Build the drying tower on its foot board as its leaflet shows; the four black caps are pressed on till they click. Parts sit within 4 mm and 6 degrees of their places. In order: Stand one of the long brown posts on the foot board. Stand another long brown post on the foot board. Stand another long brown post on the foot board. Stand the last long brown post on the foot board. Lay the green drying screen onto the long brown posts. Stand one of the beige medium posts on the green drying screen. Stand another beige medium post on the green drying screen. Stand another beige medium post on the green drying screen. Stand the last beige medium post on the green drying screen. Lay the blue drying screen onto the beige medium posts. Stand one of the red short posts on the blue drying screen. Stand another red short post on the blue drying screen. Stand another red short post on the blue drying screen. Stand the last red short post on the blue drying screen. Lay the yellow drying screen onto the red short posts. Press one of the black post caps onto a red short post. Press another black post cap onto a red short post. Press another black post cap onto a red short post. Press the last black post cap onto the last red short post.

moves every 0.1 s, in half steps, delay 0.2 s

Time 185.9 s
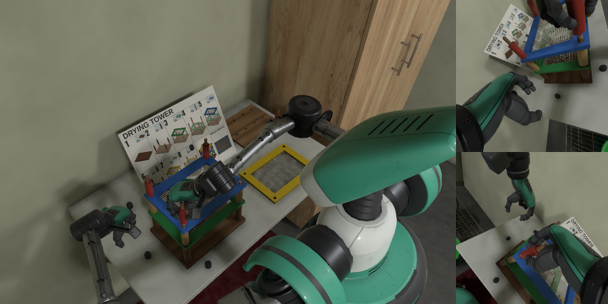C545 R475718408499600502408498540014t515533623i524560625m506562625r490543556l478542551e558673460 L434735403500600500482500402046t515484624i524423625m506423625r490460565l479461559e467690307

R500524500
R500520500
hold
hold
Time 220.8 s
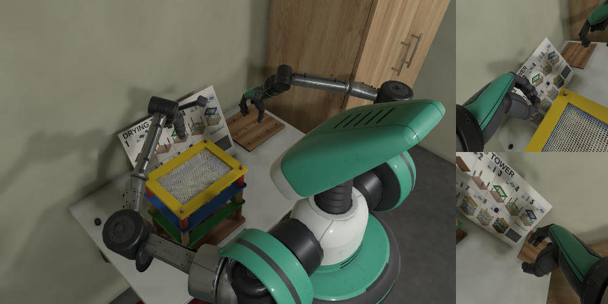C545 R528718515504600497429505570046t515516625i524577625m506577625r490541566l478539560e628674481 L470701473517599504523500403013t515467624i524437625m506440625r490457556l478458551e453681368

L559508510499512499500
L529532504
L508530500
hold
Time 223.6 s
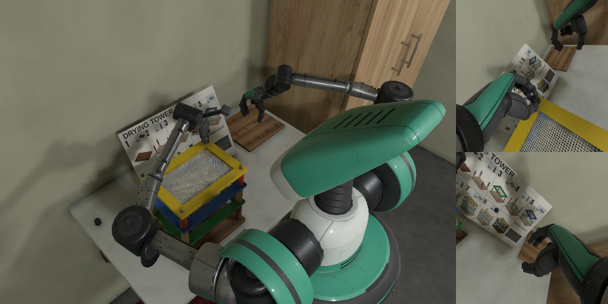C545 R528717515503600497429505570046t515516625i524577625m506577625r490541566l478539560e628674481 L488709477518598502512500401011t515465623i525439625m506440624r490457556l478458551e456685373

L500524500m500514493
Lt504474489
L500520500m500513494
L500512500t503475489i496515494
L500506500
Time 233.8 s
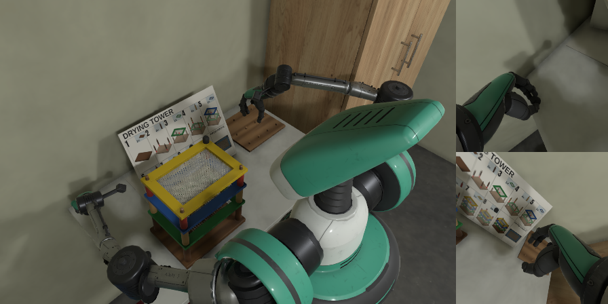C545 R528718515503600497429505570046t515516625i524577625m506577625r490541566l478539560e628674481 L396768444499600500558500419014t515467624i524439625m506439625r490460559l479460554e453701355

L556404489499516499500r500499499l500499498
L562406488499518499500
L566408490499520499500e487462464
L567410488500520497500t501487496r499499499e490462467
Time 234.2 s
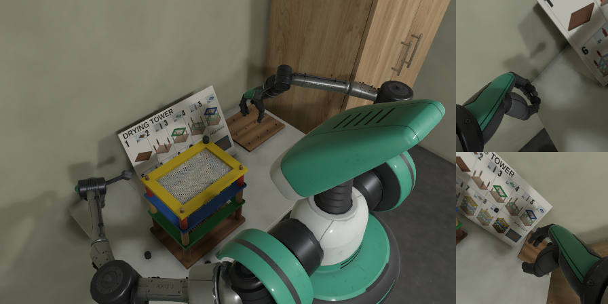C545 R528718515504600497429505570046t515516625i524577625m506577625r490541566l478539560e628674481 L405747443499600500551501414014t515467624i524439625m506439625r490459557l478459552e449694343

L569412487500520497500
L572412487499520499500
L573412488499522499500
L570412488499522499500
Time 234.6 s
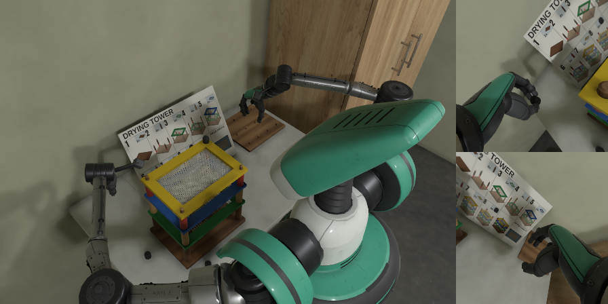C545 R528718515503600497429505570046t515516625i524577625m506577625r490541566l478539560e628674481 L417731441499600501540501408014t515467624i524439625m506439625r490458556l478458551e447688335

L570412488499520499500
L569414487499520499500
L567418488500520497500e497466503
L558444490500518497500
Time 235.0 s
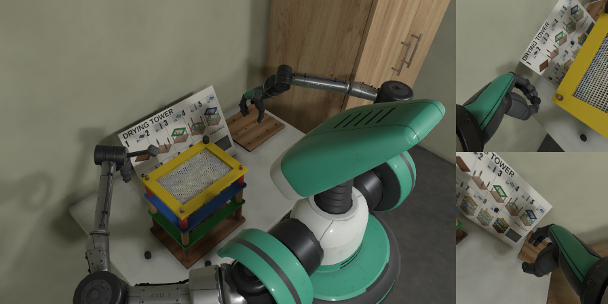C545 R528718515504600497429505570046t515516625i524577625m506577625r490541566l478539560e628674481 L434710439499600500525501403013t515467624i524439625m506439625r490458556l478458551e447683333

L542482492499512499500
L525510496499508499500
hold
hold
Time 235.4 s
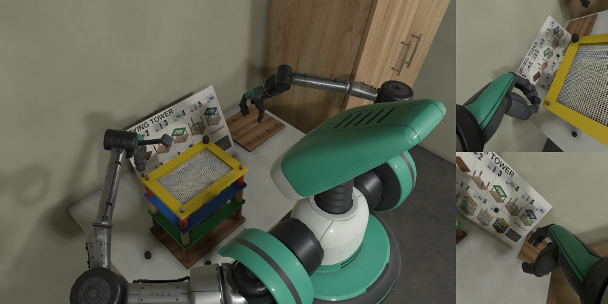C545 R529718515503600497429505570046t515516625i524577625m506577625r490541566l478539560e628674481 L446698437499600500513500401013t515467624i524439625m506439625r490458556l478458551e446678332

hold
hold
L501502499
L501504499
L501512499
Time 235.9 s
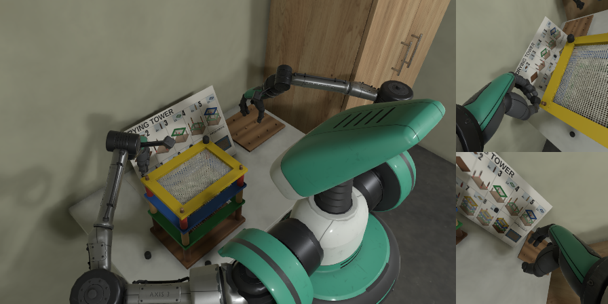C545 R528718515504600497429505570046t515516625i524577625m506577625r490541566l478539560e628674481 L447699437500600500511500401013t515467624i524439625m506439625r490458556l478458551e446679332

L504522498
L504526498
L504526498
L501522499
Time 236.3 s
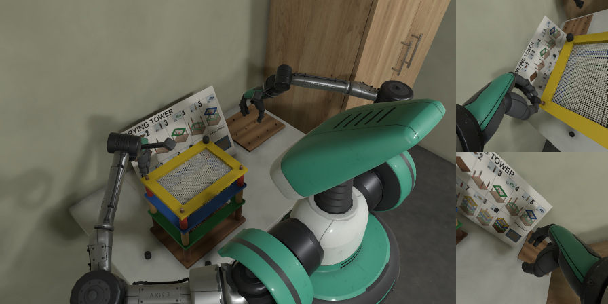C545 R528718515504600497429505570046t515516625i524577625m506577625r490541566l478539560e628674481 L447701437500600500511500401013t515467624i524439625m506439625r490458556l478458551e447680332

L500520500
L500520500
L500520500t501487496i498508497r500499500
hold
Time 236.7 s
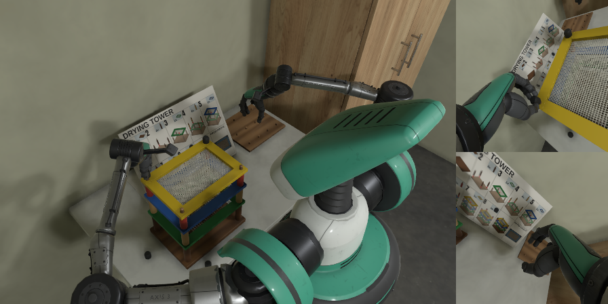C545 R528718515504600497429505570046t515516625i524577625m506577625r490541566l478539560e628674481 L448706437500600500511500401013t515467624i524439625m506439625r490458556l478458551e447681331

L500506500
hold
hold
hold
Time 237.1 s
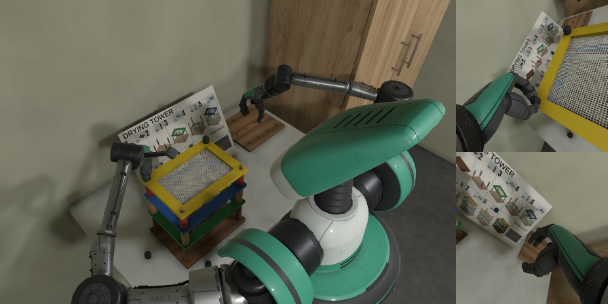C545 R528718515504600497429505570046t515516625i524577625m506577625r490541566l478539560e628674481 L448708437500600500511500401013t514467624i523439625m506439625r490457556l478458551e447682330

hold
L501502499
hold
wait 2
Lt502478492i499512496m500510496l500500501
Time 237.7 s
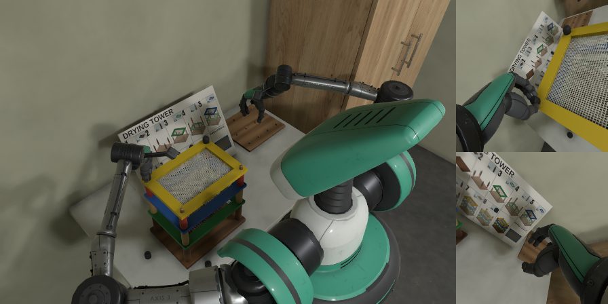C545 R528718515504600497429505570046t515516625i524577625m506577625r490541566l478539560e628674481 L448708437500600500511500401013t514467624i523439625m506439625r490457556l478458551e447682330

Lt504468485i498518493m500515493
L501506499t504468485
L501512499t505468485m499516492
L501518499t506469486l501500500
L501522499t506471487i496516494m498516493
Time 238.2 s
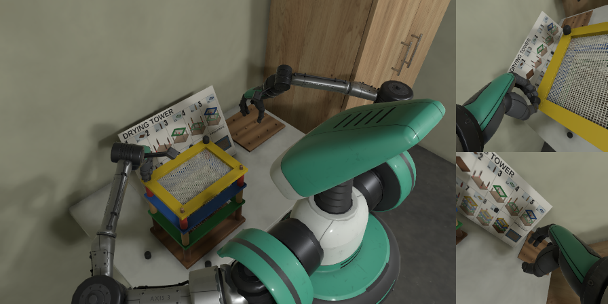C545 R528718515504600497429505570046t515516625i524577625m506577625r490541566l478539560e628674481 L448708437500600500511500401011t513466623i525440625m508439625r490457556l478458551e447682330

L500524500t506473488i496515494m498515493
L500526500t507474489i496514495m498514494
Lt507475490i496513495
Lm499513495
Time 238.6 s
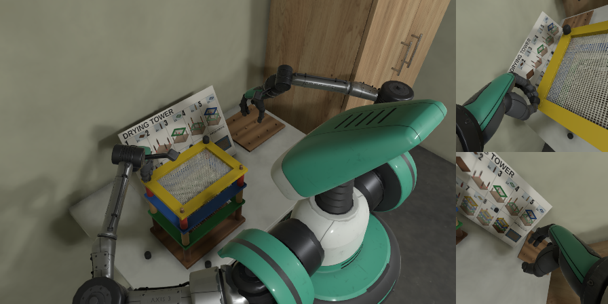C545 R529718515503600497429505570046t515516625i524577625m506577625r490541566l478539560e628674481 L448709437499600501512501401011t512466623i525441625m507439625r490457556l478458551e447683330

L499520499t508475490i497512495
L499514499
L499506499
L500500500
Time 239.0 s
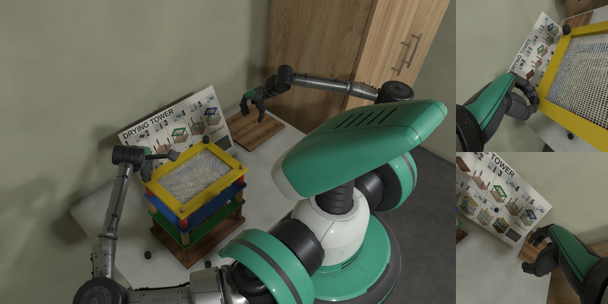C545 R529718515503600497429505570046t515516625i524577625m506577625r490541566l478539560e628674481 L448709437499600501511501401012t512466623i523440625m507439625r490457556l478458551e447683330

L500496500
L501494499
L501492499
L501492499
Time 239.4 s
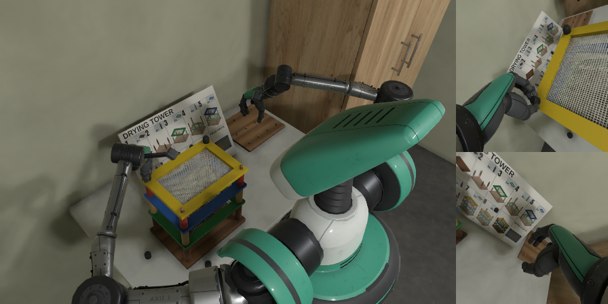C545 R528718515504600497429505570046t515516625i524577625m506577625r490541566l478539560e628674481 L448709437500600500511500401012t515467624i523439625m507439625r490457556l478458551e447682330

hold
hold
L500500500
hold
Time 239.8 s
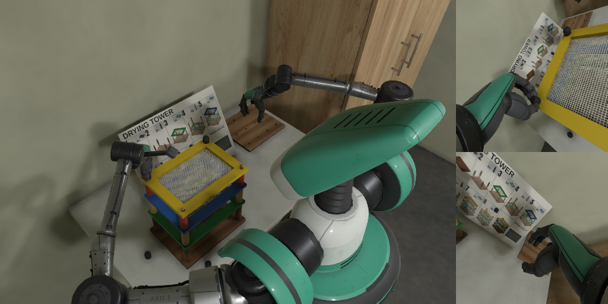C545 R528718515503600497429505570046t515516625i524577625m506577625r490541566l478539560e628674481 L448707436500600500511500401012t516467624i523439625m506440625r490457556l478458551e447682330

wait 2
L500506500
L500510500
L501514499
L501512499
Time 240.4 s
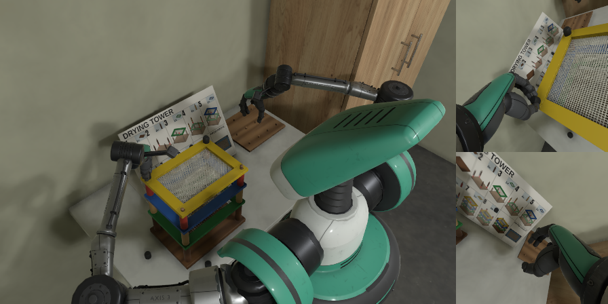C545 R528718515504600497429505570046t515516625i524577625m506577625r490541566l478539560e628674481 L448707437500600500511500401012t516467624i523439625m506440625r490457556l478458551e447682330

Lt503475490i498514495
L500504500
hold
hold
